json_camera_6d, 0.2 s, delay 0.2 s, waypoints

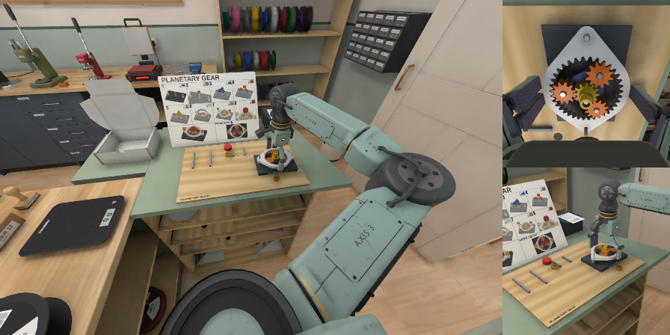R 98 -38 675, -1 71 71, 17 70 -70, 119. Camera 491, 0 -71 -70
{"arm": {"position": [0.098, -0.038, 0.675], "rotation": [0.986, -0.113, 0.121, 0.166, 0.697, -0.698], "gripper": 0.119}}

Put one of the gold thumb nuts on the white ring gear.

{"arm": {"position": [0.098, -0.056, 0.652], "rotation": [0.985, -0.120, 0.126, 0.174, 0.694, -0.699], "gripper": 0.079}}
